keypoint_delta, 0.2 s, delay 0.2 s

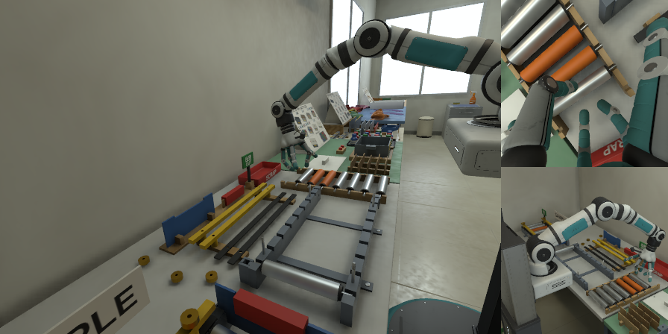R 184 343 1002, 24 93 -26, -80 34 49, 44, tips 0 -30 147, 112 -37 129, 18 24 146, -18 24 146, -113 -37 129. Base. Camera 421, -2 31 95, 100 8 0

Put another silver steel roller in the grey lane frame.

R499512503507499500499502503i500500500m500499500r500500500l500500500 B500500500
